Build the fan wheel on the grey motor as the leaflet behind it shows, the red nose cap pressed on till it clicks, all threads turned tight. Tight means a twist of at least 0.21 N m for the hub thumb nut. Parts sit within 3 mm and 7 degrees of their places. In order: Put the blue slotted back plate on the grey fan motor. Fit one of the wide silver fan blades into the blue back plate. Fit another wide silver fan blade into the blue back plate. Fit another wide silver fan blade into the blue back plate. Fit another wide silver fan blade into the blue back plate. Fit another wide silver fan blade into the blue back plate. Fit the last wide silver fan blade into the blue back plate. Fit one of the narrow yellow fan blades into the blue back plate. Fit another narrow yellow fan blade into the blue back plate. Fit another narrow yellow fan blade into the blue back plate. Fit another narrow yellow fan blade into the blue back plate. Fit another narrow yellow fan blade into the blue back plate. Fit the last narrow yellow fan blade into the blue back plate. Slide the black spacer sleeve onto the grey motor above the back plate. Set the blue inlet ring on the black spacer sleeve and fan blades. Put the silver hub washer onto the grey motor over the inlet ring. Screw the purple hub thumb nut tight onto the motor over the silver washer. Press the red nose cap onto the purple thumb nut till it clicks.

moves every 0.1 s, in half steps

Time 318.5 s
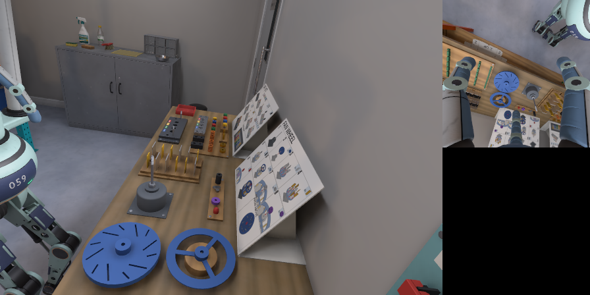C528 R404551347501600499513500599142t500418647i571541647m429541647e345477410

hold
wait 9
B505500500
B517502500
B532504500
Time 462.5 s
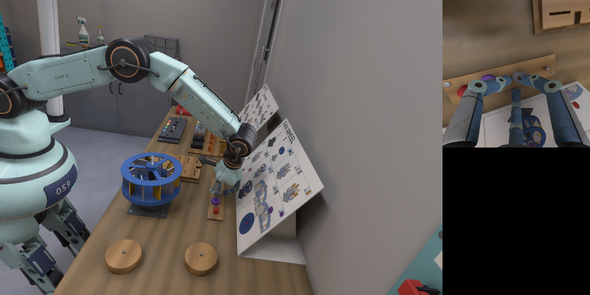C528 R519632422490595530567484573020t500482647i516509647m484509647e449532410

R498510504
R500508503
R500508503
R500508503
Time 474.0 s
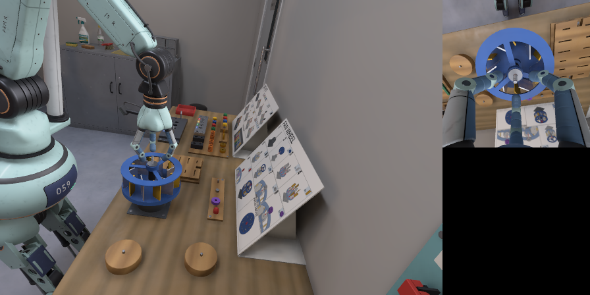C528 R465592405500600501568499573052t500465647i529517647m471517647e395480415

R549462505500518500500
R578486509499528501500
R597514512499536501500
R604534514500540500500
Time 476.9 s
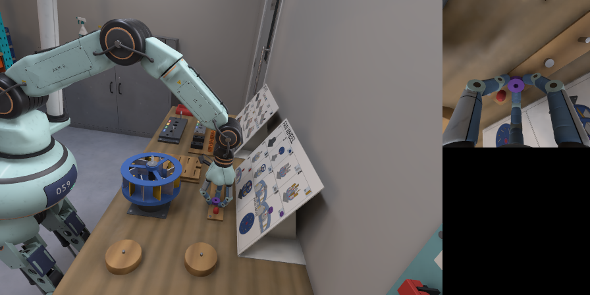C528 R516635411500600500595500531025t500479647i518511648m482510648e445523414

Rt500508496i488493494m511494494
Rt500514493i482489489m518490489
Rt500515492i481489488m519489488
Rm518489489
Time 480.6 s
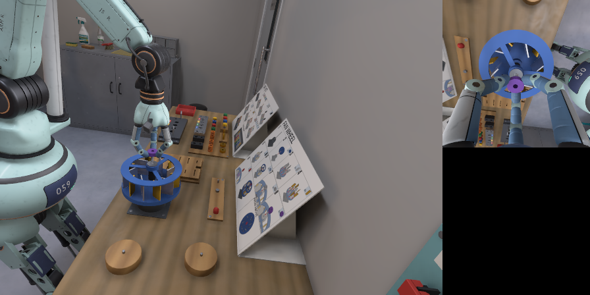C528 R463592404502600499407502537022t500480646i517509646m484509646e392479415

R500508500
R500508500
R500510500
R500512500
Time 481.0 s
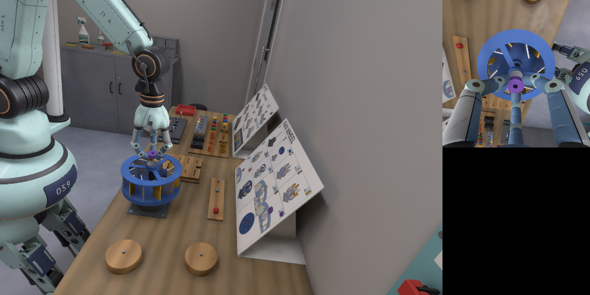C528 R463594405502600499407502537022t500480646i516509646m484509646e393480415

R500512500
R500510500
R500510500
R500510500
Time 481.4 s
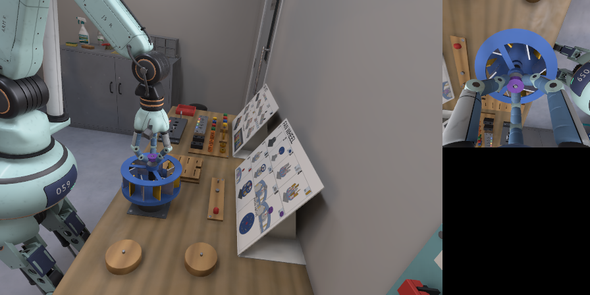C528 R463596405502600499407502537022t500480646i516509646m484509646e394480415

R500510500
R500510500
R500508500
hold
hold
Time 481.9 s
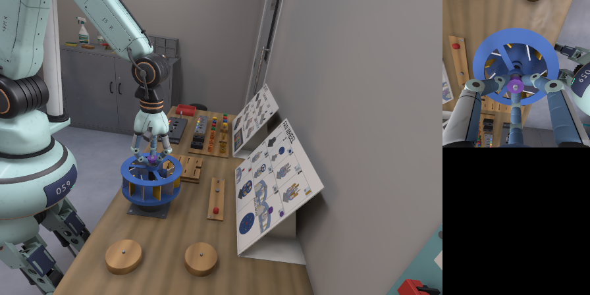C528 R463598405502600499407502537022t500480646i516509646m484509646e395480415

R501500499
hold
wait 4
R503500500500546500500t500515493i484487490m516487490
R504500499501592499500i485488491m515488491
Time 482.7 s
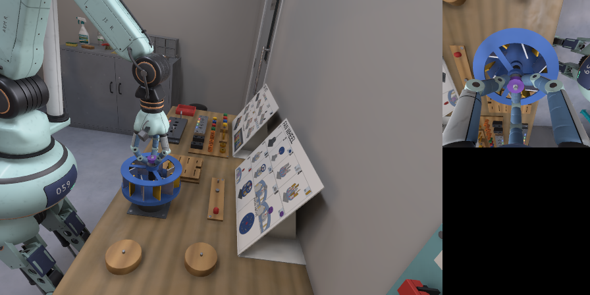C528 R463597405502600499418502558022t500480646i517509646m484509646e395481415

R504500499501608499500
R503500497501612499500t500514494i485489492m514488492
R503502497501612499500
R503500497501612499500t500513494i486489492
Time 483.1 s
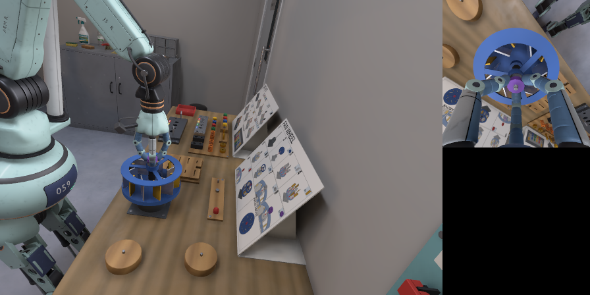C528 R464597405503600499487501599023t500480646i517509646m484509646e395481415

R501500499501612499500
R501502499501614499500m513487492
R500500497503612500500
R500500497503610500500
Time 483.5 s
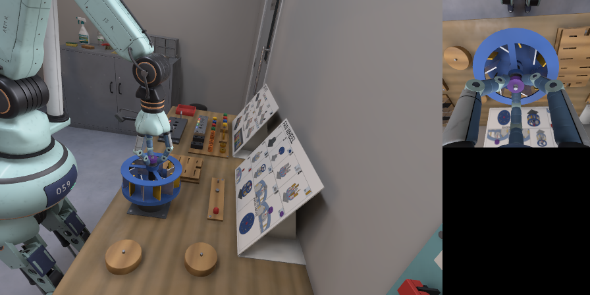C528 R464597405502600499565499576023t500480646i517509646m484509646e396481415

R500502497501612499500
R499500499501612499500
R499500499501612499500
R500500500503612500500
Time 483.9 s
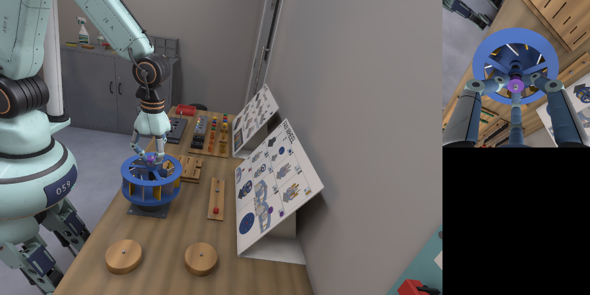C528 R464597404503600499600497502023t500480646i517509646m484509646e396481415

R500500500503610500500
R500500500501610499500
R499500501501610499500
R499500501501610499500
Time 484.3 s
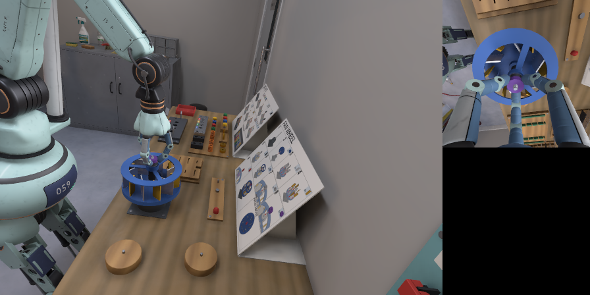C528 R464598404502600499568498427023t500479646i517509646m484509646e396481415

R501500501501610499500
R500500503501610499500
R501500501501610499500
R501500501501610499500
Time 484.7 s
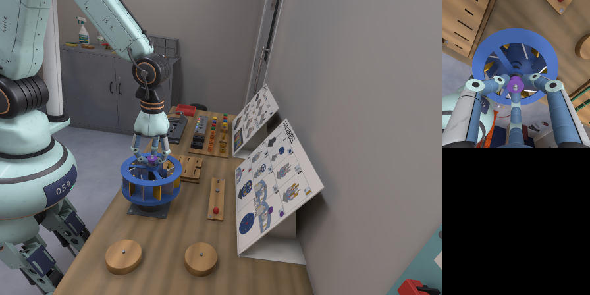C528 R464598404502600499492499400023t500479646i517509646m483509646e396481415

R503500503501610499500
R503500503501610499500
R503500503501610499500
R504500502501612499500
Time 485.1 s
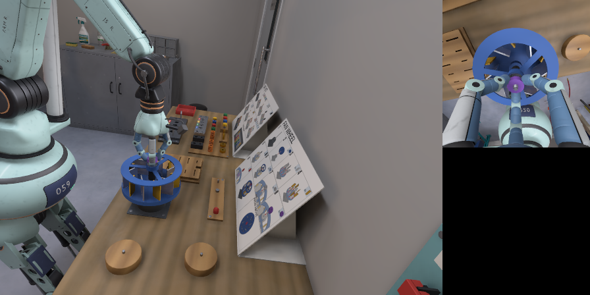C528 R463598404502600499421501438023t500480646i517509646m483509646e396481415

R504500502501612499500
R504500502501602499500
R504500502500564497500
R506500500499524499500
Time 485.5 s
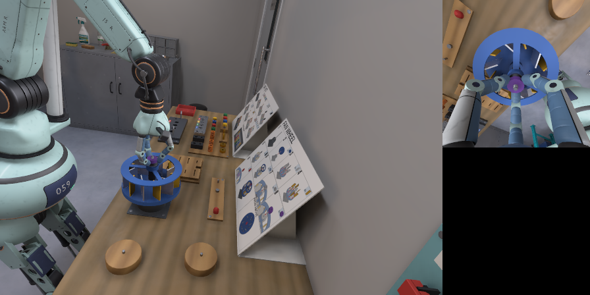C528 R463598404502600499400502494023t500480646i517509646m484509646e396481415

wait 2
R501500499500500500500
hold
R503500500i487490492
hold
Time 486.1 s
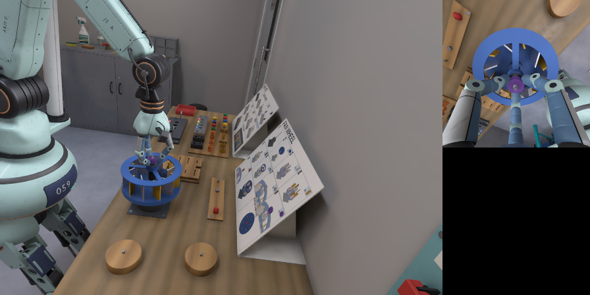C528 R463598404502600499400502495023t500480646i517509646m484509646e396481415

R500500500500500500500
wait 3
Rt500513495i487491493m513489492
R503500500500496500500t500506498i494496497m506494497
R504500499499484499500t500499500i501500500m499500500
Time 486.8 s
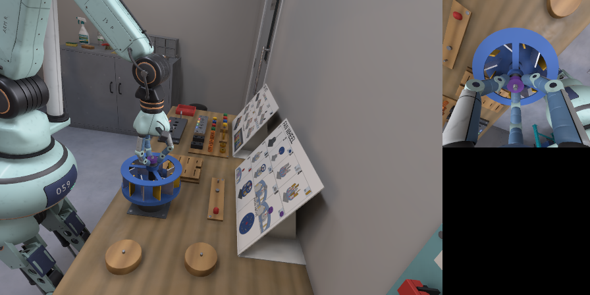C528 R463598404502600499400502494023t500479646i517509646m483509646e396481415

R504500499499448499500t500498500i502501500m498501500
R503500500500410500500t500495500i504501500m497502500
R503500500499392501500m497502500
R500500500499390501500t500498500i503501500
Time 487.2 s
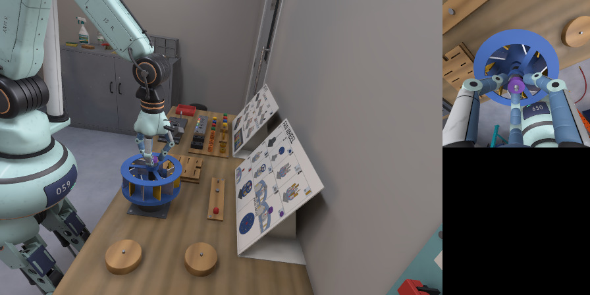C528 R464598404502600499420501441031t500475646i520511646m480510647e396481415

R500500500499390501500
R500500500499390501500i502501500m498502500
R500500500499390501500
R500500500500390500500t500499500i501501500
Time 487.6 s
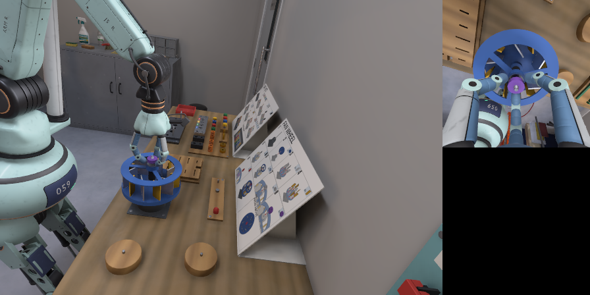C528 R464598404502600499490499400035t500475646i522512647m478512647e396481415

R500500500500390500500
R500500500499390501500
R500500500499390501500
R500500500499390501500
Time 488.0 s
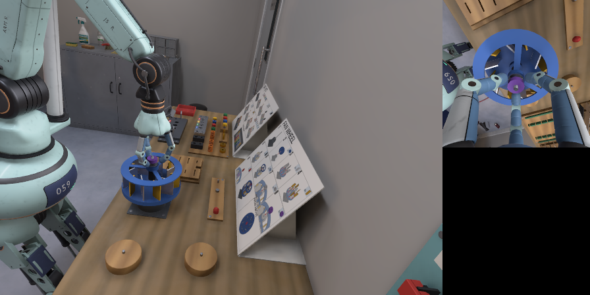C528 R464598404502600499567498426036t500474646i523513647m477513647e396481415

R500500500499390501500
R500500500499390501500
R500500500499390501500
R500500500499390501500
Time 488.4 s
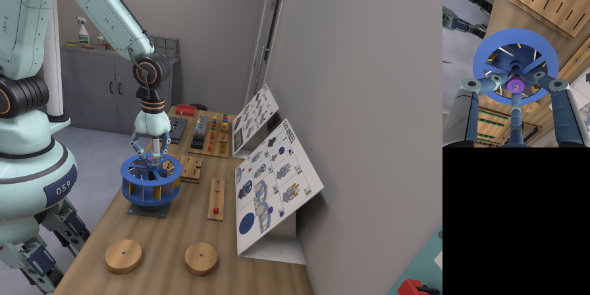C528 R464598404502600499600498500036t500474646i523513647m477513647e396481415

R500500500499390501500
R500500500499390501500
R500500500500390500500
R500500500500390500500
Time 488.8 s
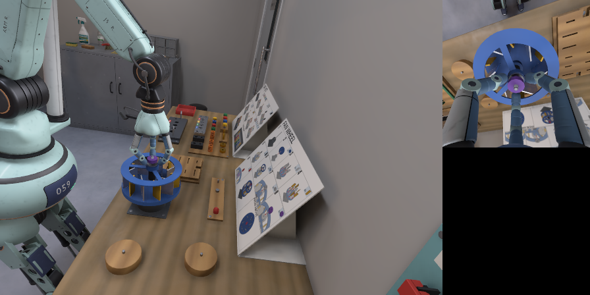C528 R464598404502600499567499574036t500474646i523513647m477513647e396481415

R500500500499390501500
R500500500497390500500
R500500500497390500500
R500500500499390501500
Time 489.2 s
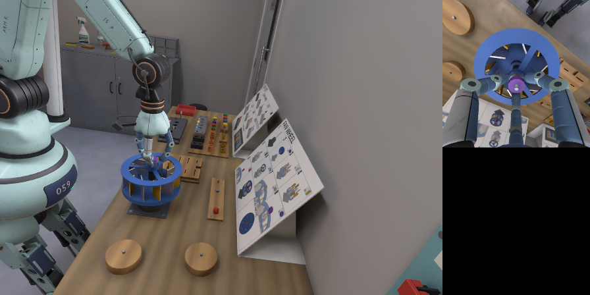C528 R464598404503600499500501600036t500474646i523513647m477513647e396481415

R500500500499390501500
R500500500499388501500
R500500500499388501500
R500500500499398501500
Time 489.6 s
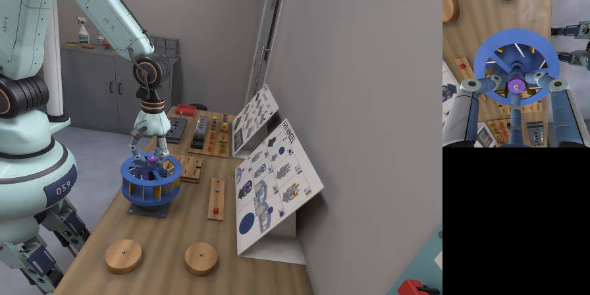C528 R464598404502600499419502559036t500474646i523513647m477513647e396481415

R500500500500438500500
R500500500500478500500
hold
hold
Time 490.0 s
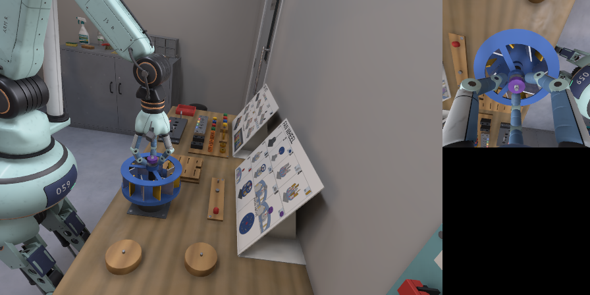C528 R464598404502600499406502534036t500474646i523513647m477513647e396481415

R500500500500502500500t500504501i495498500m505497500
R500500500500506500500
R500500500500508500500t500505500m505497500
R500500500500514500500t500506500i495497500m506497500
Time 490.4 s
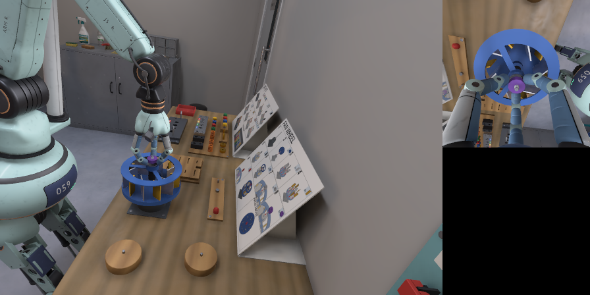C528 R464598404502600499407502537028t500478647i519511647m481510647e396481415

R500500500501550499500t500506500i499500500m506497500
R500500500501588499500t500502499i497498499m504498498
R500502500501606499500t500506496i489495495m509494494
R500502500501608499500t500511494i483492491m515490490
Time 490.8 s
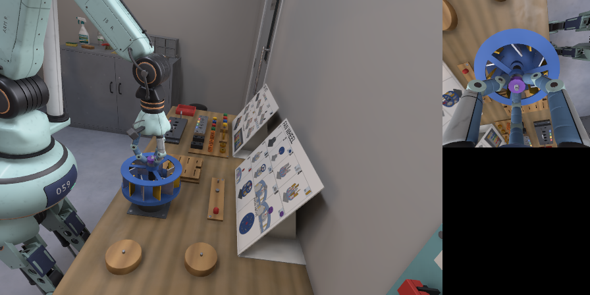C528 R464598404502600499441502581025t500480647i519509647m483511647e396481415

R500500500501612499500t500513494i481492490m516489490
R500498500500610500500i482493491
R501498501500610500500
R501498501501610499500
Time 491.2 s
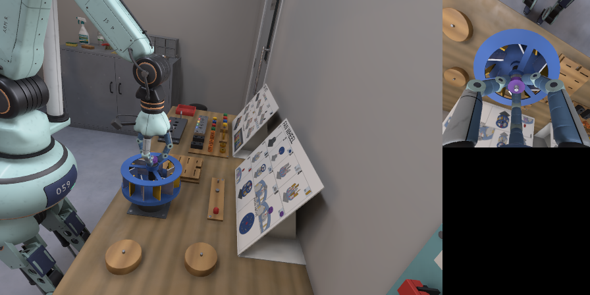C528 R464598404502600499520501598023t500481646i518509646m484510646e396481415

R501498499503610497500i482494491
R503498500501608499500
R503498500501610499500
R503498500501610499500
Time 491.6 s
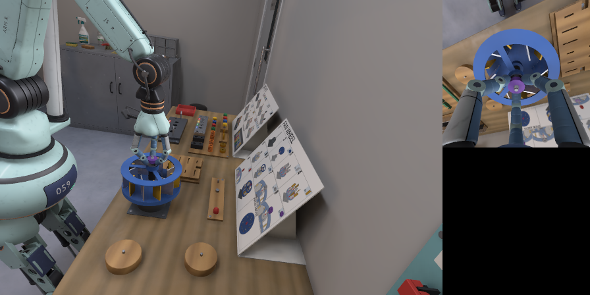C528 R464598404502600499586499551023t500481646i518509646m483510646e396481415

R503498500501612499500
R503498500501610499500i482495491m515489491
R501498499501610499500
R501498499501610499500
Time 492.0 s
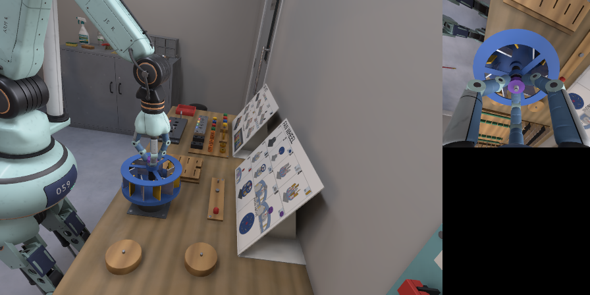C528 R464598404502600499596498471023t500481646i517509646m483509646e396481415

R501498499501610499500
R501498499500610497500
R501498499500610497500
R501498499501610499500
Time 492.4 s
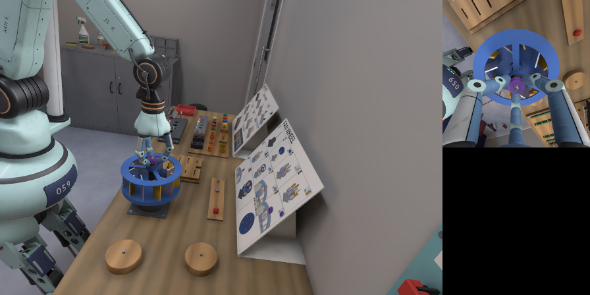C528 R464598405502600499543498410023t500481646i517509646m483509646e396481415

R501498499501610499500
R501498499501610499500
R500498500500610497500i483495492m517490491
R500498500500610497500
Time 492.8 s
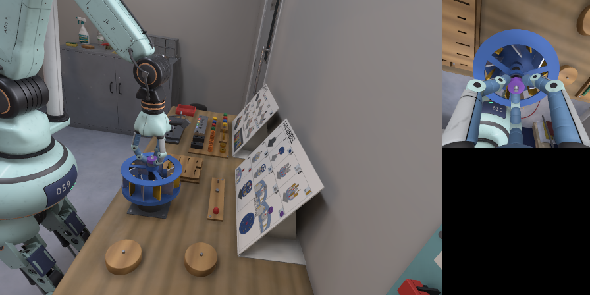C528 R464598404502600499462500408023t500481646i516510646m482509646e396481415

R500496500501610499500
R500498500501610499500
R500498500501610499500
R500496500501604499500
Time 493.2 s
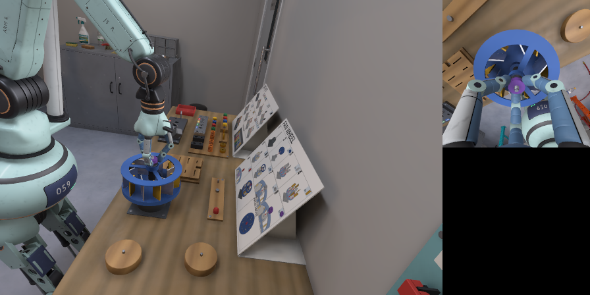C528 R464598404503600499406502466023t500481646i516511646m482509647e396481415

R500498500500564500500
hold
hold
hold
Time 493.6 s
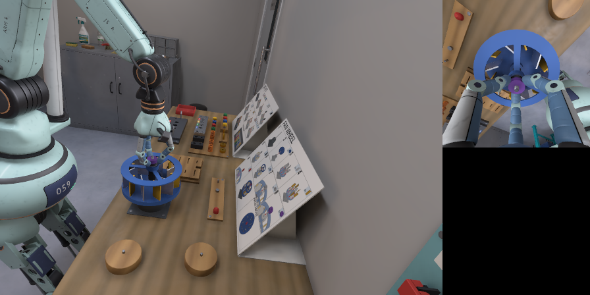C528 R464598404502600499400502494023t500481646i516511646m482509647e396481415

R500496500500496500500t500506497i491496496m509495496
R500496500500488500500t500501500i499500500m501500500
R500498500500450500500t500498500i502501500m498501500
R499498501499410501500t500496500i504502500m497502500
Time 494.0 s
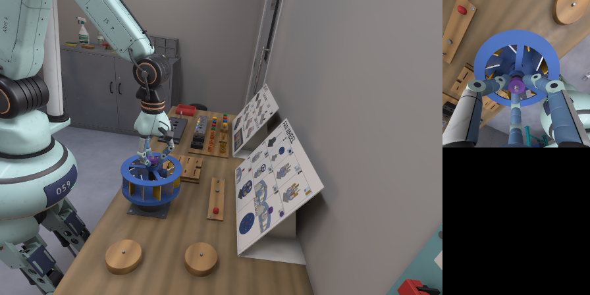C528 R464598404502600499403502477026t500480647i517512647m480510647e396481415

R499498501499394501500t500494499i505502499m496503499
R500500500499390501500t500494500i505502500m496503499
R500500500499390501500t500496500i503501500m498502499
R500500500500390500500m500501500
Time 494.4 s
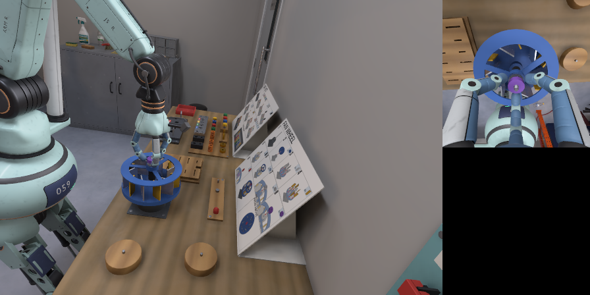C528 R464598404502600499450500413037t500474646i522514646m477513646e396481415

R500500500500390500500
R499500499499388501500
R500500500499390501500
R500500500499390501500
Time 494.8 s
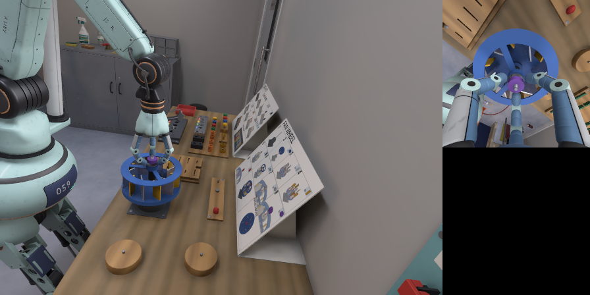C528 R464597404502600499532499405037t500473646i522514646m477513646e396481415

R500500500499390501500
R500500500499390501500
R500500500500390500500
R500500500500392500500
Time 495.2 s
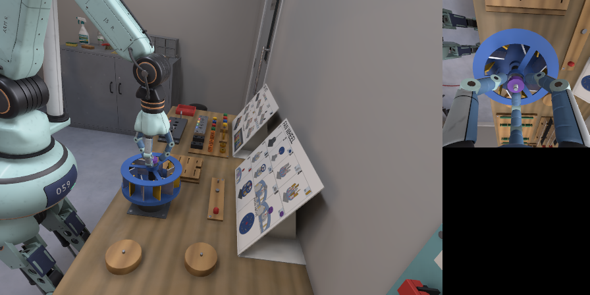C528 R464598404502600499591498460037t500473646i522514646m477513646e396481415

R500500500499390501500
R500500500499390501500
R500500500499388501500
R500500500497390500500
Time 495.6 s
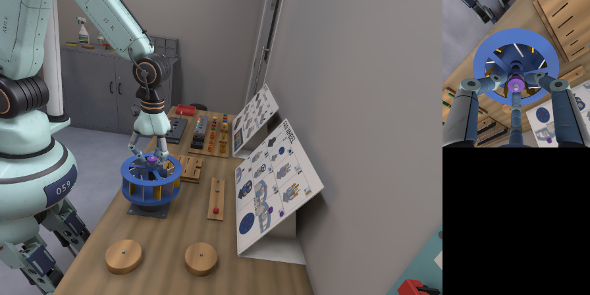C528 R464597404502600499591498541037t500473646i522514646m477513646e396481415

R500500500497390500500
R500498500499390501500
R500498500499390501500
R500500500499390501500
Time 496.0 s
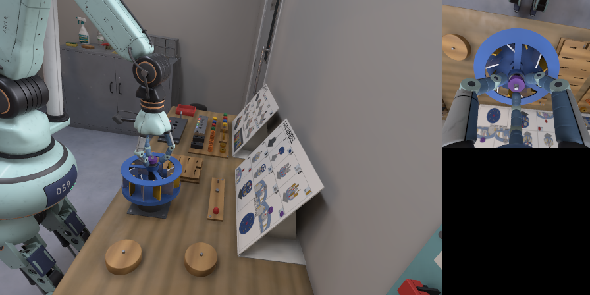C528 R464597404502600499531500595037t500473646i522514646m477513646e395481415

R500500500499390501500
R500500500499390501500
R500500500499388501500
R500500500499390501500
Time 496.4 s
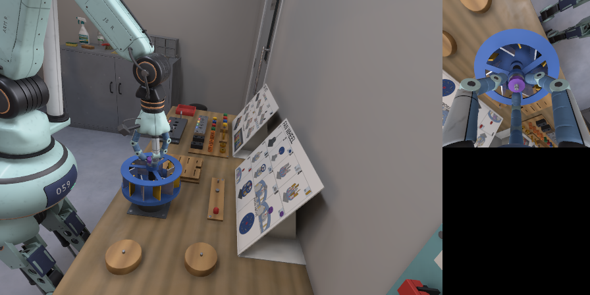C528 R464597404502600499451502587037t500473646i522514646m477513646e396481415

R500500500499390501500
R500500500500398500500
R500500500500436500500
R500500500500478500500
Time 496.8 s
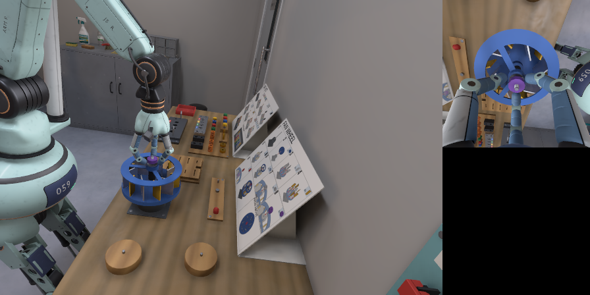C528 R464597404502600499407502536037t500473646i522514646m477513646e396481415

hold
hold
R500500500500504500500t500504500i497498500m504498500
R500500500500506500500
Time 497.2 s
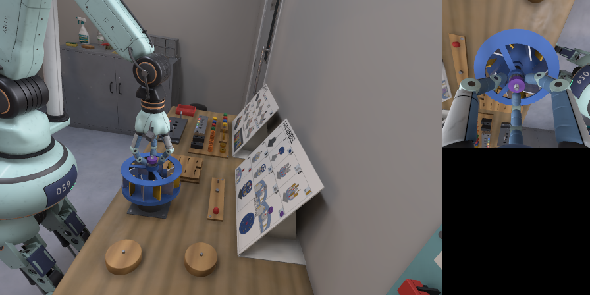C528 R464597404502600499406502535036t500474646i522513646m478513646e396481415

R500500500500506500500t500504500i497497500m504498500
R500500500500514500500t500504500i497497500m504498500
R500500500500550500500t500504500i497498500m504498500
R500500500501590499500t500504500i496498500m504497500
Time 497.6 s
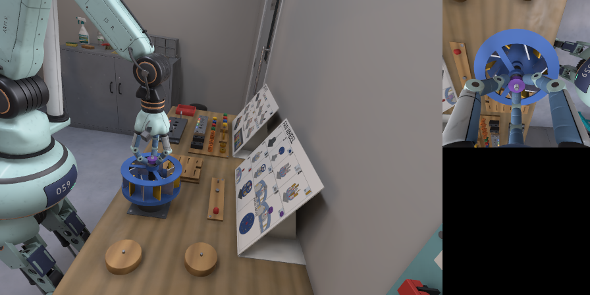C528 R464597404502600499415502552027t500479646i519510646m482511647e396481415

R500500500501608499500t500501499i498499499m503498498
R500500500501608499500t500505498i490496496m508494496
R501500501501610499500t500510495i484493492m514491492
R500500500501610499500t500512495i482493491m516490491
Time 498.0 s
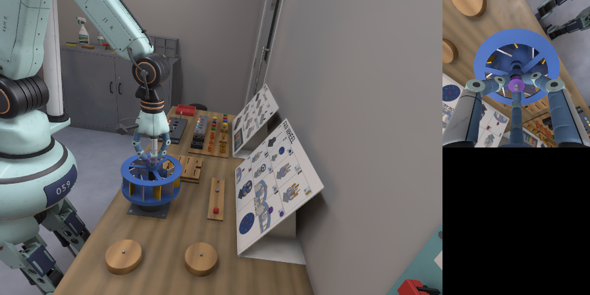C528 R464597404502600499480501598024t500480646i519509646m483510646e395481415

R501498499500610500500
R503498500500610500500
R501498501501610499500
R501498499503610497500i483495492m514490492
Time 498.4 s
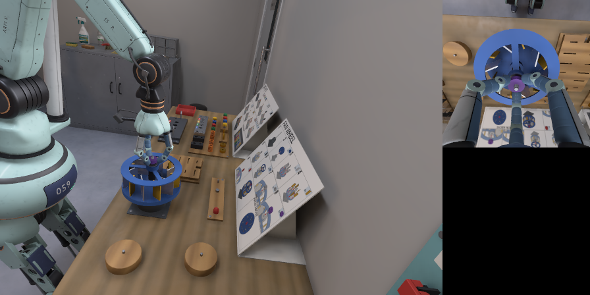C528 R464597404502600499559500581023t500481646i518508646m484510646e396481415

R501498499501610499500
R503498500501610499500
R503498500501610499500
R501498499501612499500
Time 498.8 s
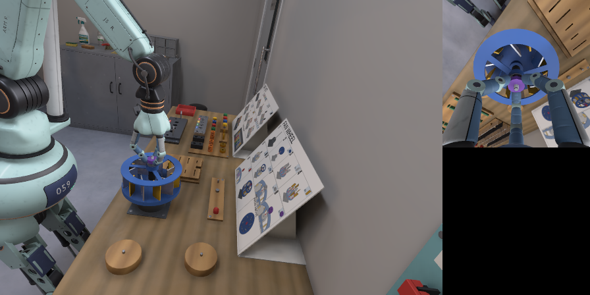C528 R464598404502600499599498511023t500481646i518508646m483510646e396481415

R501498499501610499500
R501498499501610499500
R501498499501608499500
R501498499501608499500
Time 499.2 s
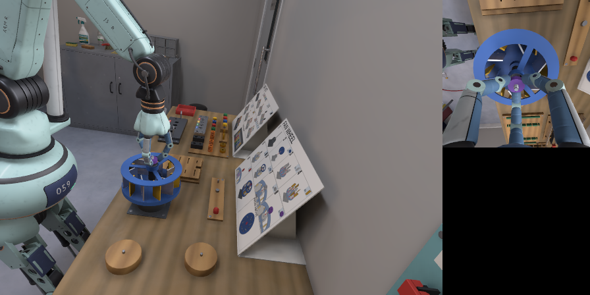C528 R464598404502600499575498434023t500481646i518508646m483510646e396481415

R501498499501610499500
R501498499501610499500
R501498499500610497500i483496492
R501498499500610497500
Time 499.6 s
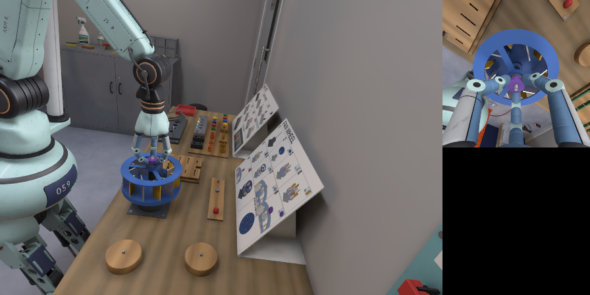C528 R464598404502600499502499400023t500481646i517509646m483509646e396481415

R500498500501610499500
R500498500501612499500
R500498500501612499500
R500498500501610499500
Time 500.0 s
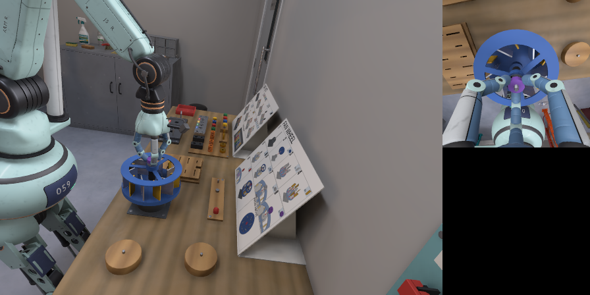C528 R464598404502600499428501431023t500481646i517510646m482510646e396481415

R500498500501610499500
R500496500500600500500
R500496500500564500500i484494492m517491491
R500498500500524500500
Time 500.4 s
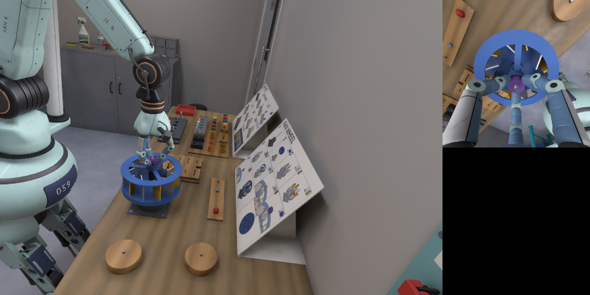C528 R464598404502600499400502492023t500481646i517510646m482510646e396481415

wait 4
R500496500
R500494500
hold
hold
R500496500500498500500t500505498i492497496m509495496
